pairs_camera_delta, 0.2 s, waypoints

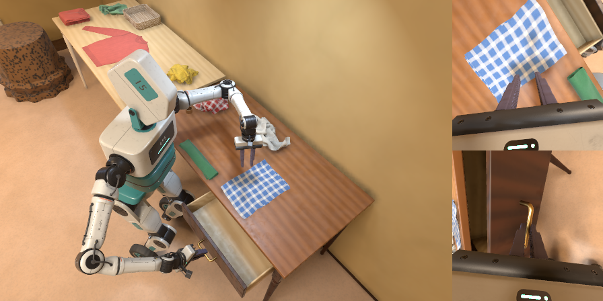R -110 499 1448, 54 11 84, -57 78 26, 11. L 106 68 1519, 0 76 65, -99 10 -12, 36. Base. Camera 2118, 3 -64 -77

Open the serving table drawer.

R: position x=-10 y=+9 z=-8 rotation rx=-0.9 ry=-0.2 rz=+0.4 grip=-11 | L: position x=-1 y=+0 z=-1 rotation rx=+0.0 ry=+0.0 rz=+0.0 | base forward=+0 left=+0 turn_left=+0.0
